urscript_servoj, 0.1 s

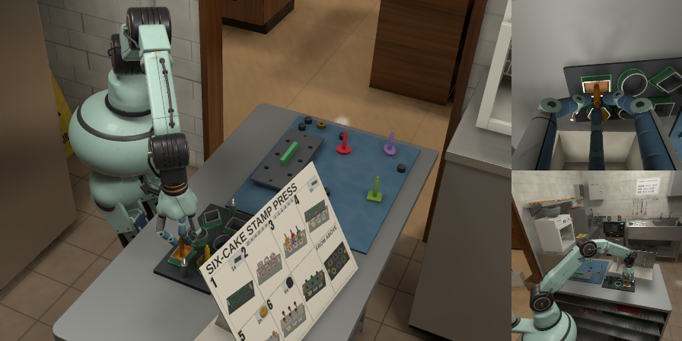R joints 57 45 71 9 60 -108, 344 -515 86, 4 1 -100, 68 73 4, 19, tips 0 -18 146, 16 9 146, -14 8 146. Torso joints 303. Base. Camera 859 -1611 1211, -23 76 -61, 95 30 2
servoj([0.9934, 0.7821, 1.2434, 0.1495, 1.0511, -1.8822])
rq_move(220)
set_thumb([0.000, -0.018, 0.146])
set_index([0.016, 0.009, 0.146])
set_middle([-0.014, 0.008, 0.146])
set_torso([0.303])
set_base([0.000, 0.000, 0.0000])

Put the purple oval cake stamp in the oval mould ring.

servoj([0.9668, 0.7354, 1.2641, 0.1446, 1.0724, -1.8504])
rq_move(208)
set_thumb([0.000, -0.021, 0.147])
set_index([0.019, 0.011, 0.146])
set_middle([-0.018, 0.010, 0.146])
